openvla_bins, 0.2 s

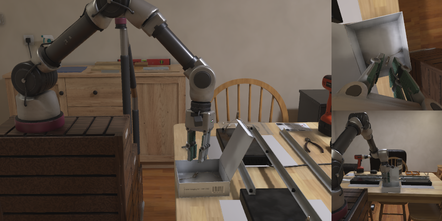R 102 143 1169, -5 98 18, -89 -12 44, 24. Camera 552, -1 -96 -28

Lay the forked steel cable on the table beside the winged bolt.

120 147 127 128 135 130 54
